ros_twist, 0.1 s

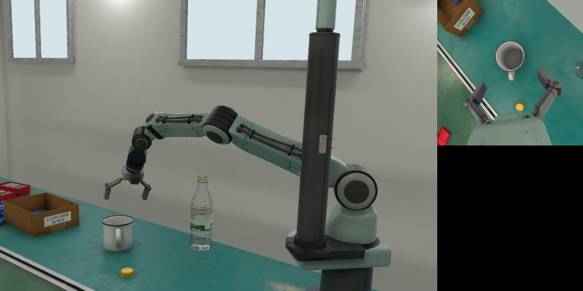R 393 455 159, 41 22 -88, 28 -95 -11, 92. Camera -770 408 498, 97 -17 -16, -17 -99 3

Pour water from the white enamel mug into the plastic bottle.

twist: {linear: {x: 0.001, y: 0.023, z: -0.051}, angular: {x: -0.15, y: -0.20, z: 0.37}}
gripper: {position: 0.092}
